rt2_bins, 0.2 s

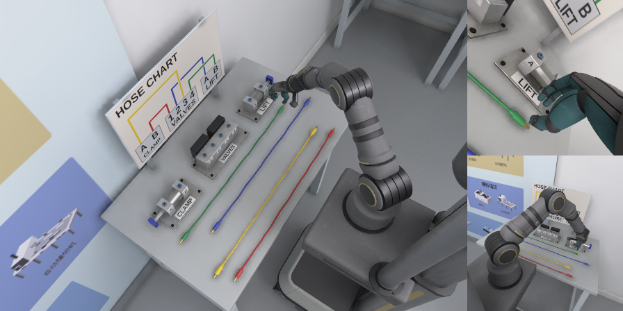R 521 -276 62, 0 -10 -99, 100 -1 0, 26, tips 13 20 104, 20 59 105, 5 59 106. Base. Camera 110 510 1152, 33 -38 -86, -82 -56 -7

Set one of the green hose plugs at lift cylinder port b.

0 124 129 111 128 128 126 173 128 128 128 128 128 128 128 128 128 128 128 128
